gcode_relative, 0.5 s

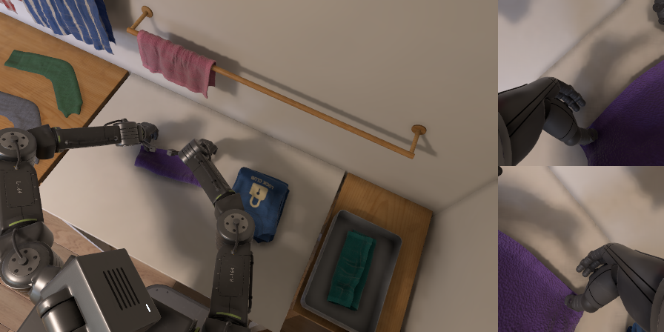R 604 133 831, -10 -2 -100, 98 15 -10, 40, tips 12 13 104, 18 65 105, 3 66 105, -11 65 102, -23 68 92. L 571 314 833, -9 -2 -100, -98 -15 9, 39, tips 13 -13 105, 18 -65 105, 3 -65 105, -11 -65 102, -23 -67 92. Base. Camera 118 -185 1999, 41 12 -90, 44 -90 8

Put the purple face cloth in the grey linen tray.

T1 G91 G1 X26.6 Y4.5 Z-0.1 A0.4 B-3.7 C0.0 S40.0
T2 G91 G1 X26.5 Y3.2 Z-0.2 A0.8 B-3.4 C-0.1 S39.1
